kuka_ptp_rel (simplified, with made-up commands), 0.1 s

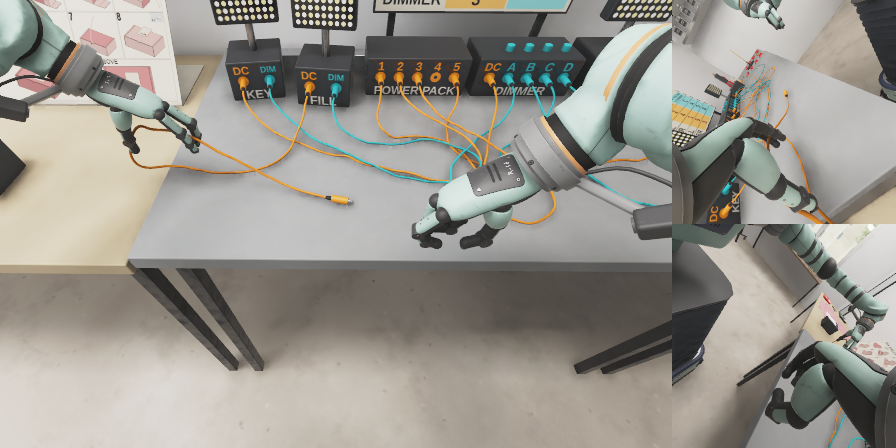R joints 72 66 -29 123 133 -94 10, 441 -124 910, 0 0 -100, 1 100 0, 9, tips 14 24 90, 15 55 92, 5 36 63. L joints 88 67 -54 71 145 -92 -39, 640 262 888, 11 1 -99, -7 100 0, 77, tips 13 5 104, 18 -84 105, 4 -84 105. Torso joints 114. Base. Head 0 34. Camera 244 0 1204, 61 0 -79, 0 -100 0

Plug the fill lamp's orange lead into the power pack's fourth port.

L: PTP_REL {A1 0.06, A2 -0.05, A3 -0.01, A4 -0.01, A5 -0.02, A6 -0.01, A7 0.06}
